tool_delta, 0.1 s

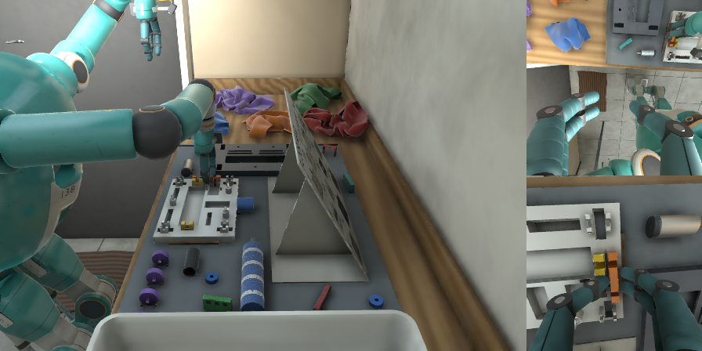R -151 563 1010, 0 100 8, -1 -8 100, 15, tips 0 -16 144, 12 17 147, -12 16 146. L -316 286 1229, 0 100 0, 2 0 -100, 42, tips 0 30 145, 12 -29 146, -12 -29 146. Base. Camera 606, 0 49 87, 100 0 0

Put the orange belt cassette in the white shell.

R500499496501500501506t500494501i500502500m500502500 L500500500500500500501t500500500i500500500m500500500
